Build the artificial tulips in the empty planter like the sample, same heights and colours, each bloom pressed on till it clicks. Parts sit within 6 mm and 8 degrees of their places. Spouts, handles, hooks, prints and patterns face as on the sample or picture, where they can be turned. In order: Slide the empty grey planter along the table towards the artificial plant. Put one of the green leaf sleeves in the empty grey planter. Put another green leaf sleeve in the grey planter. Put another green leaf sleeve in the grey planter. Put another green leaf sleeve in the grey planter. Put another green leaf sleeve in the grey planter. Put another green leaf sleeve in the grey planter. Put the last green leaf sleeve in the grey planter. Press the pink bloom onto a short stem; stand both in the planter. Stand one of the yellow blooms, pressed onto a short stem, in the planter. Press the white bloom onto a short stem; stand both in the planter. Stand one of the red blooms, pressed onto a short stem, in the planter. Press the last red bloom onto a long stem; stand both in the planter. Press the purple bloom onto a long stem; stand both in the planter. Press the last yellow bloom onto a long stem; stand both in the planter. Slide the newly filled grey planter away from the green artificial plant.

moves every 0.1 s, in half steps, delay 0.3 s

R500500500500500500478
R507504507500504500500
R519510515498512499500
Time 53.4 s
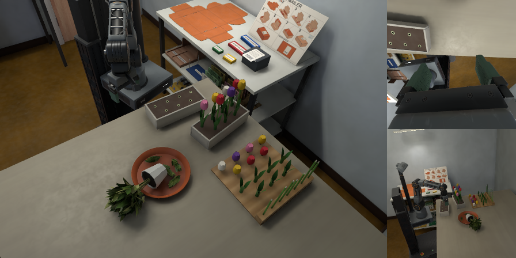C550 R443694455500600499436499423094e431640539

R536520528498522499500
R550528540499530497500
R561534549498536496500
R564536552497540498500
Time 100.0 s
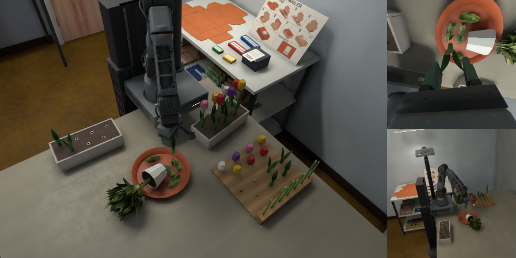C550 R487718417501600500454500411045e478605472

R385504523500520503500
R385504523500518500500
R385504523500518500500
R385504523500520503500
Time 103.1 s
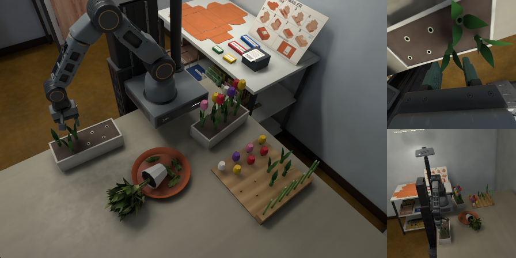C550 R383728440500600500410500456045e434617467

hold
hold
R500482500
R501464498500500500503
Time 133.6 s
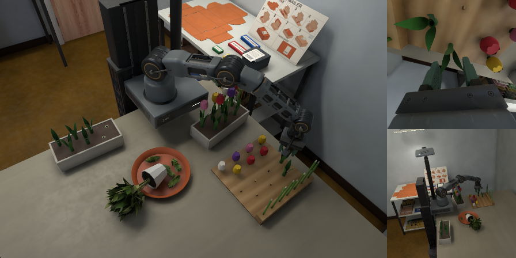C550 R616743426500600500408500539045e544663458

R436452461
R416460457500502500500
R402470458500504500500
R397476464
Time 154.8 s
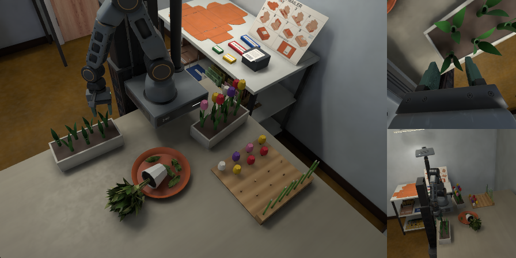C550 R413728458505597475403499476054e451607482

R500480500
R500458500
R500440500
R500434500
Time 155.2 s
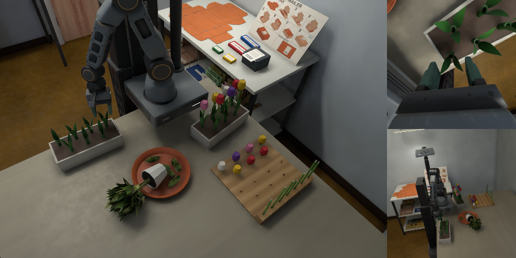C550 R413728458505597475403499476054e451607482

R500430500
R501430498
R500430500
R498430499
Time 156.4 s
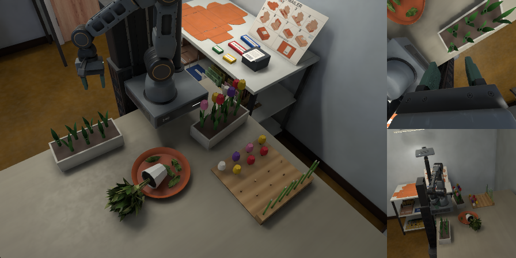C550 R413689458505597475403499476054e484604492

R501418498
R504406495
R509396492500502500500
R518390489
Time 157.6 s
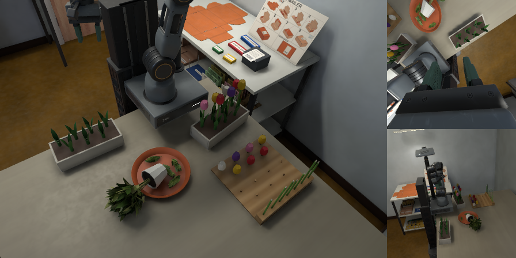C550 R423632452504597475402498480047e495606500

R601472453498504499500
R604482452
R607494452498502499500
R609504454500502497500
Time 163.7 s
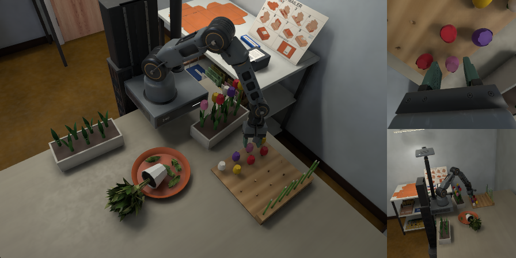C550 R579747435501597474400500496047e530631467

R500524500
hold
hold
R498500499500500500474
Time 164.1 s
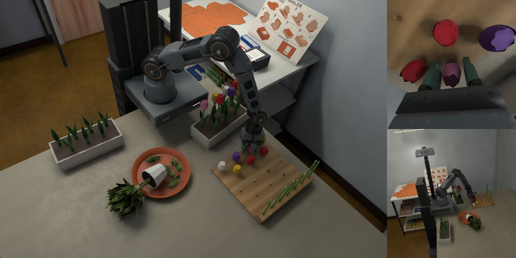C550 R579758435501597474400500496047e535638465

hold
hold
hold
hold
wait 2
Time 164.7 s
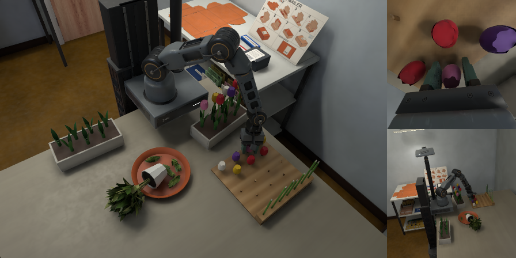C550 R579759435501597474400500496043e536639465

hold
R500482500
R498464499500500500494
R488450487500496500500
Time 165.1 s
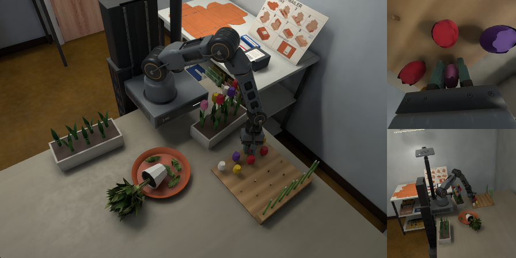C550 R579759435501597474400500496026e536639465

R475444468500492500500
R470440443500488500500
R470438427500486500500
R476440414500486500500
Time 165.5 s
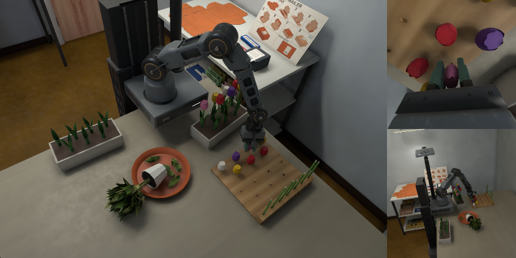C550 R578752434501597474400500495026e532635465

R485444408500486500500
R493448404500486500500
R501452401500486500500
R507454400500486500500
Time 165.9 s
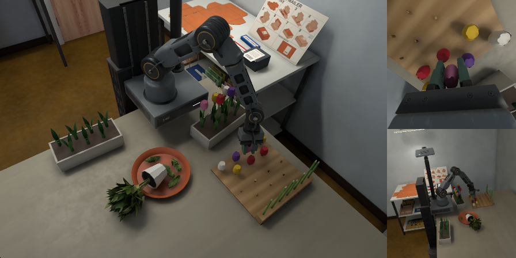C550 R572739419504597475401500486026e523627460

R512456400500486500500
R517458401497486500500
R521462399497484500500
R524464399500484500500
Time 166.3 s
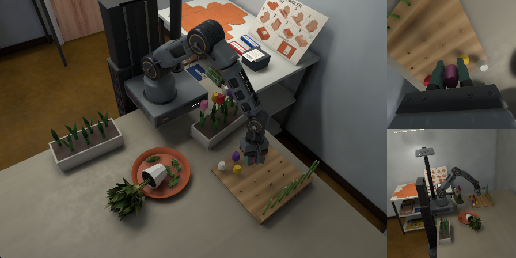C550 R571729399506597476403500476026e518627453

R528466400500486500500
R532468404498486499500
R534470411498488499500
R529476427498490499500
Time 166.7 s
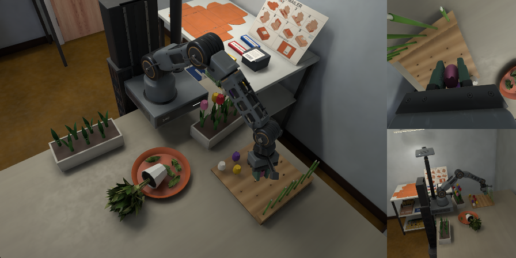C550 R575721378508597476406500466026e518635444

R522484447498492499500
R511490472
hold
hold
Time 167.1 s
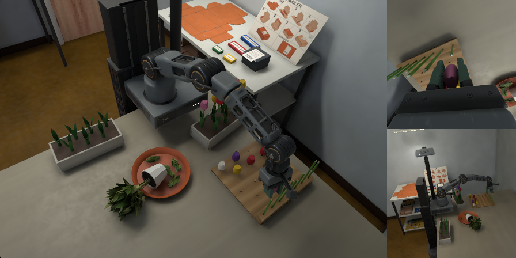C550 R581715360510597477409500458026e522652434

hold
hold
hold
hold
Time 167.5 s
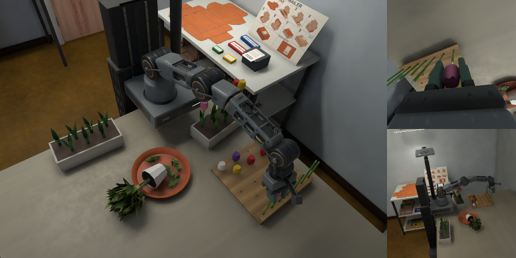C550 R582714356511597477410500456030e523658432

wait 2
R500502500
R502508501
R500512503
R499512502
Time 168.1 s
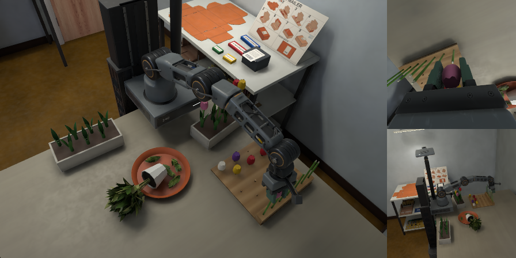C550 R583714356511597477410500456033e523657432

R499510502
R499510502
R499510502
R499508502
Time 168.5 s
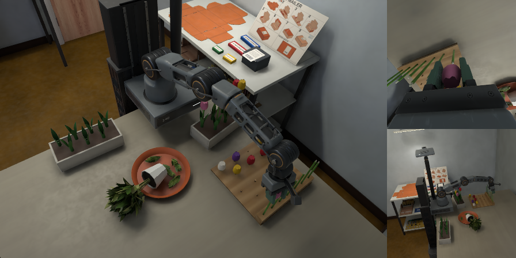C550 R583716357511597477410500456034e523657432

R500508497
R502508494
R501510496
R500508500
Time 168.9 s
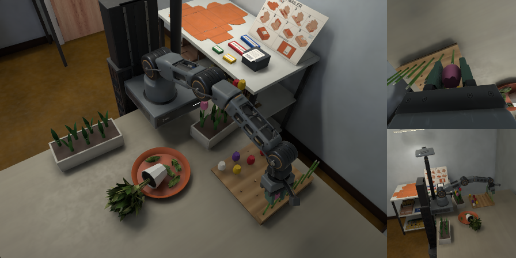C550 R582718357511597477410500456034e523657432

R499506502
R498504496
R497506495
R498508496
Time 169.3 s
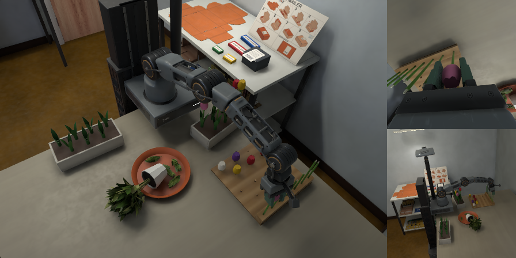C550 R583720356511597477410500456034e523659432

R500510500
R502514501
hold
R500500500
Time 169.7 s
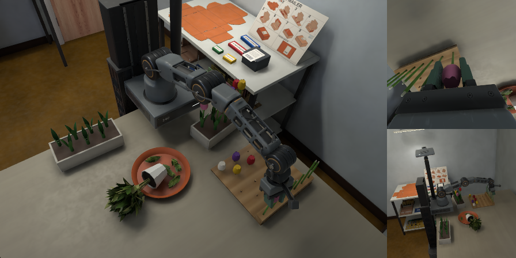C550 R582721355511597477410500456034e523660431

hold
hold
hold
hold
hold
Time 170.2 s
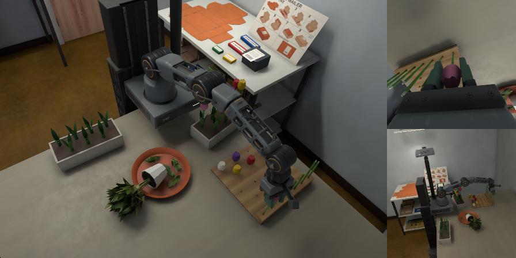C550 R582721355511597477410500456034e523660431

R500516503
R502528501
R499530502
hold
hold
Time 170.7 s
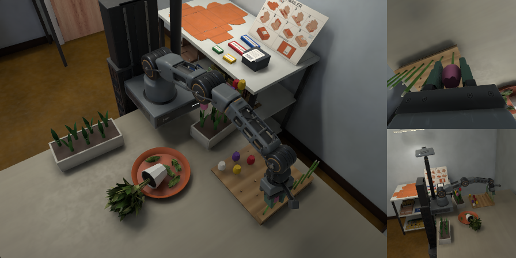C550 R582721356512596476410500456034e523660431

hold
R500520500502500501504
R500514500
R503506500
R501498498
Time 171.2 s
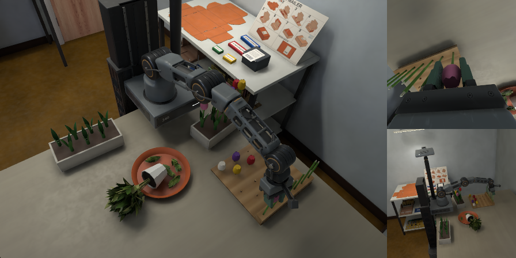C550 R582721356512596476410500456034e523660431

R500482500
R500462500
R500448500
R497448500
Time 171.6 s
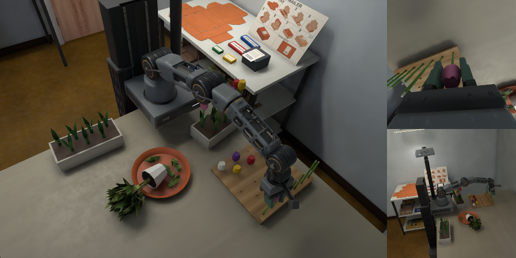C550 R582721356511597476410500456034e523660432

R482456506500502500500
R461468511500506500500
R435472521500510500500
R411476529502514501500
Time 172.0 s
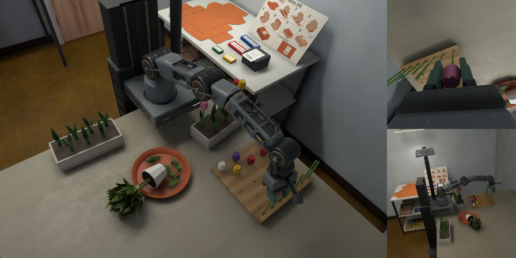C550 R582711356511597477410500456034e522657432

R395476533502514501500
R389480537502516501500
R389482537502516501500
R392482537502516501500
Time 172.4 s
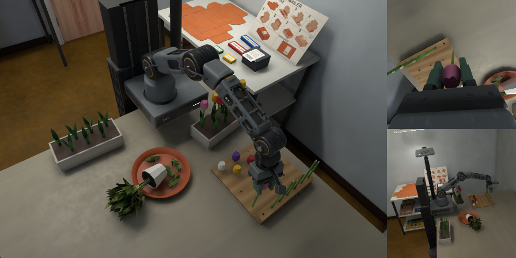C550 R567705361509597476407500463034e515639437

R391482535502516501500
R389484534502516501500
R389484534500514500500
R392484534500514500500
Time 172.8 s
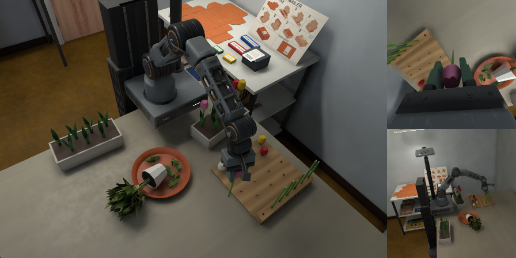C550 R544701368507597475403500474034e502622446

R391484535502516501500
R391486535502516501500
R391486535502516501500
R391484535502516501500
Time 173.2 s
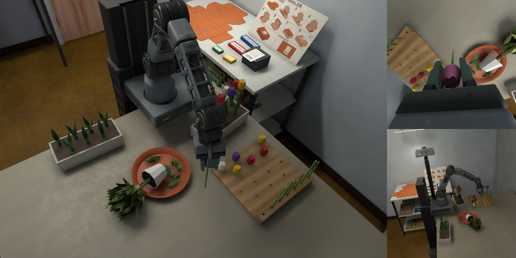C550 R521697375505596474401501484034e490612456

R390484532502516501500
R392486534502516501500
R391486535502516501500
R389484534502514501500
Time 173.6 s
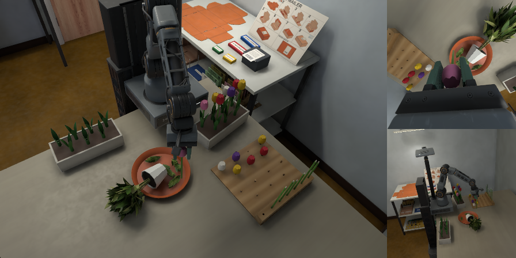C550 R499694383502597474400501496034e480606467

R390484532502514501500
R389486534500516500500
R389486534499516502500
R390486532500516503500
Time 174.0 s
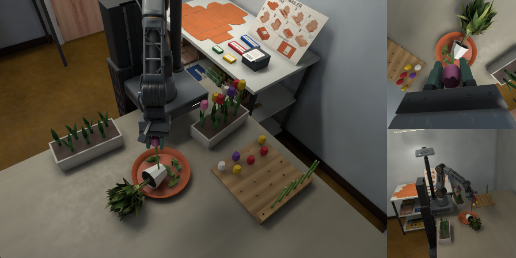C550 R479692390499597474400500505034e475604477

R390486532502516501500
R389486534502516501500
R388484533502516501500
R388484533502516501500
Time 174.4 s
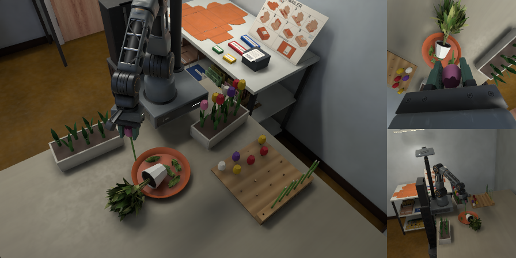C550 R453688398496597474402500518034e473603484

R390486532500514500500
R389486534500514500500
R388486533502516501500
R385486533502516501500
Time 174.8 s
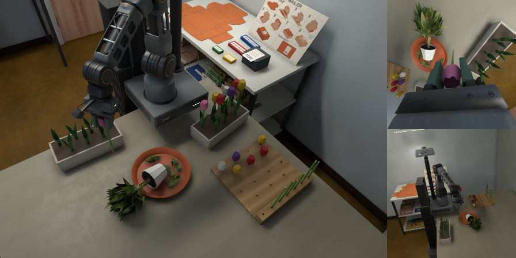C550 R430685406493597476404500529034e472603485

R388486533500516503500
R389486534499516502500
R388486533500516500500
R386486534502514501500
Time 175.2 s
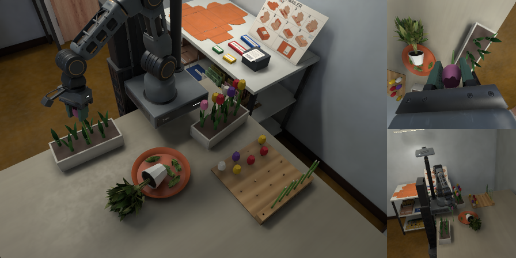C550 R410683412491597476408500538034e468603482

R390486532502514501500
R397488530500514500500
R415490525500512500500
R439494519502508501500
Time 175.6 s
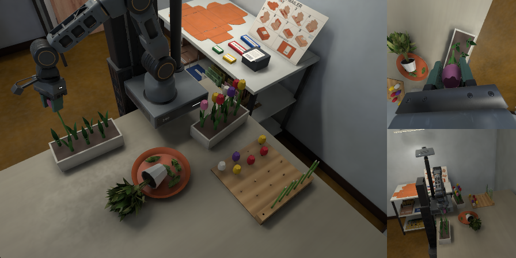C550 R384680420487597478413500549034e459605478

R470496511
R490498502
hold
hold
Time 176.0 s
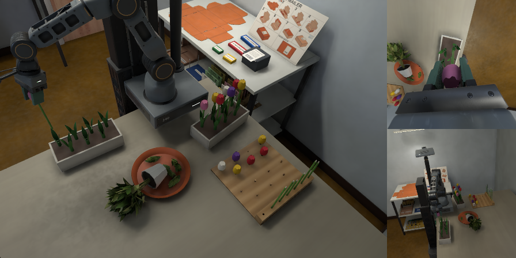C550 R369678426486597479417500555034e449608475

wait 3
R500516500
R500534500
R500550500
R499556502
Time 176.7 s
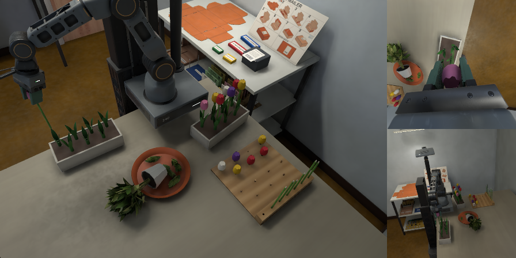C550 R369678426486597479417500555034e448609475

R500560503
R500560500
R500550500502500501500
R500538500
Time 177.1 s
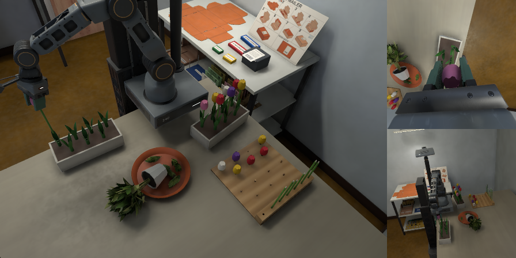C550 R368687426486597479417500555034e446610474

R502520501
hold
hold
hold
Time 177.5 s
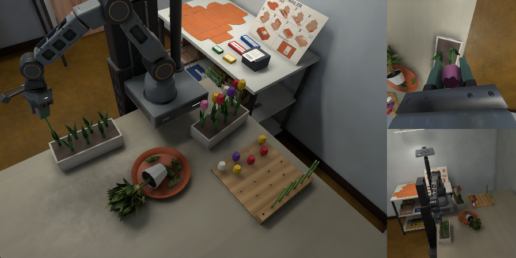C550 R368697426485597480417499555034e442612472

R500500500
R500504500
R500510500
R500512500
R500512500
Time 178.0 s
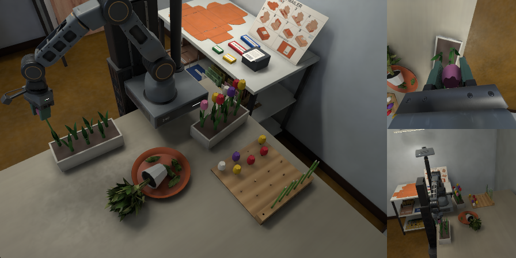C550 R368698426485597480417499555034e442612472

R500512500
R500512500
R500510500
R500510500
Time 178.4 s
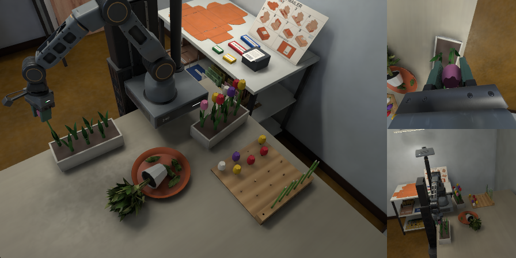C550 R368701426485597480417499555034e441612471

R500512500
R502512501
R503512500
R500512500
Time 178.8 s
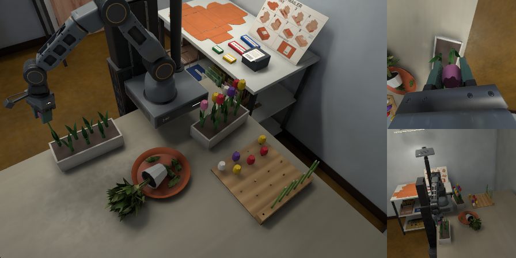C550 R368703426485597480417499555034e440613471

R500512500
R500510500
R500510500
R500512500
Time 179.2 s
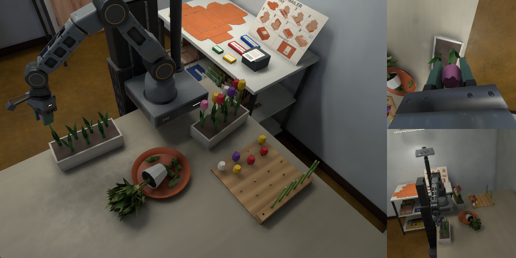C550 R368706426485597480417499555034e439613470

R500510500
hold
hold
hold
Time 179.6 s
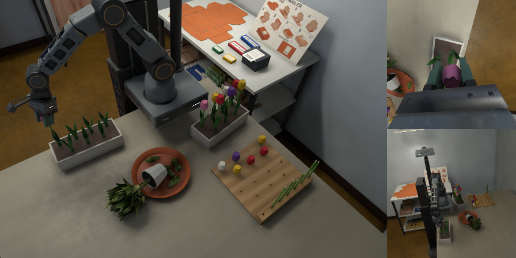C550 R368708426485597480417499555034e439614470

R500514500
R500528500
R500536500
R500530500
R502518501
